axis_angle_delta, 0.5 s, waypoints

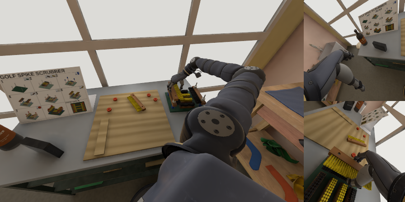R 332 -648 128, 0 0 -100, 74 68 0, 59, tips 15 10 124, 24 83 126, 6 83 125, -10 42 56, -22 42 51. L 401 303 462, 0 0 -100, -100 0 0, 96, tips 15 12 123, 21 -106 124, 4 -106 125, -13 -107 122, -28 -104 102. Base. Head -52 44. Camera 100 -65 604, 44 -57 -70, -79 -61 0

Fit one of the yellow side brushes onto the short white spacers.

right position: 0.0 0.0 -2.0; rotation: -0.01 -0.03 -1.00 0.5; gripper: 4.4; thumb: 0.2 1.8 -0.2; index: -0.1 -0.9 -0.1; middle: -0.1 -1.0 -0.2; ring: 0.0 0.0 0.0; little: 0.1 -0.1 0.0
left position: 0.0 -0.1 0.0
base: 0.1 0.0 0.0
